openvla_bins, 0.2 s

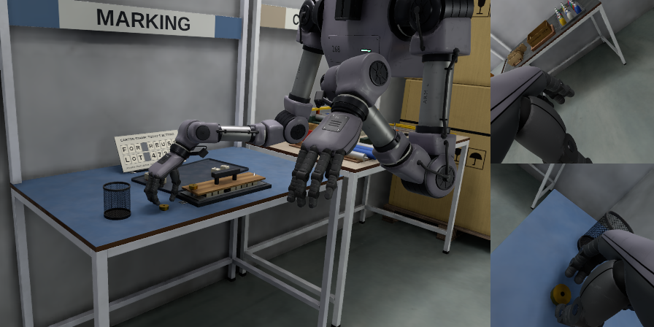R -245 107 1356, -5 96 26, -78 13 -62, 37, tips 15 21 124, 23 73 125, 5 73 125, -11 40 66, -27 38 59. L 123 46 783, -5 97 25, 65 -16 74, 96, tips 15 12 123, 26 -105 124, 5 -106 125, -16 -106 122, -40 -102 103. Base. Camera 501, 5 -96 -26

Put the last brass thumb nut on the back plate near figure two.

127 135 130 128 126 128 99 128 128 128 128 128 128 128 128 128 128 128 128 128 128 128 128 128 128 128 128 128 255 128 128 128 128 128 128 128 128 128 128 128 128 128 128 128 128 128 128
